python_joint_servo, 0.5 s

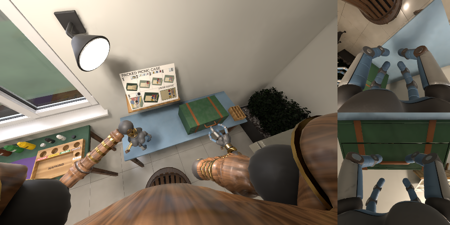R joints -52 14 137 74 65 -85 -160, 482 -497 165, 95 18 -26, 4 73 68, 92, tips 0 -56 179, 55 0 179, 0 55 179, -55 0 179. L joints -93 -39 54 127 38 -92 -24, 402 146 288, -1 -18 -98, -25 95 -17, 40, tips 0 30 179, 29 0 179, 0 -29 179, -29 0 179. Torso joints 696. Base. Camera 103 -9 1146, 53 -7 -84, -13 -99 0
right.servo_j([-0.907, 0.238, 2.383, 1.299, 1.140, -1.489, -2.794])
right.gripper.move(0.092)
right.move_thumb(0.000, -0.056, 0.179)
right.move_index(0.055, 0.000, 0.179)
right.move_middle(0.000, 0.055, 0.179)
right.move_ring(-0.055, 0.000, 0.179)
left.servo_j([-1.619, -0.686, 0.951, 2.212, 0.663, -1.604, -0.417])
left.gripper.move(0.040)
left.move_thumb(0.000, 0.030, 0.179)
left.move_index(0.029, 0.000, 0.179)
left.move_middle(0.000, -0.029, 0.179)
left.move_ring(-0.029, 0.000, 0.179)
torso.move(0.696)
base.move(0.000, 0.000, 0.000)

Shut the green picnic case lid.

right.servo_j([-0.930, 0.306, 2.456, 1.514, 0.956, -1.561, -2.671])
right.gripper.move(0.110)
right.move_thumb(0.000, -0.065, 0.179)
right.move_index(0.065, 0.000, 0.179)
right.move_middle(0.000, 0.065, 0.179)
right.move_ring(-0.065, 0.000, 0.179)
left.move_index(0.030, 0.000, 0.179)
left.move_middle(0.000, -0.030, 0.179)
